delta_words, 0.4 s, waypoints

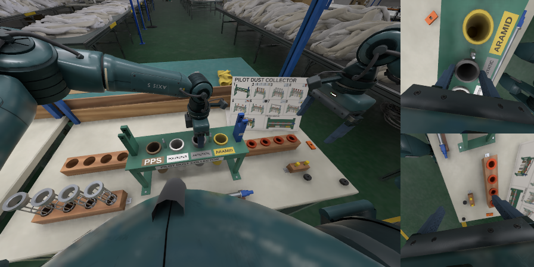R 351 287 294, 0 100 -1, -16 1 99, 110. L -4 391 326, 0 100 1, 16 1 -99, 56. Base. Head -10 48. Camera 617, 0 75 67, 100 0 0

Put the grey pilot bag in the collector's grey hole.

R down 1 away 1 L left 1 down 20 away 1 tipaway 0 close 8 B500500500
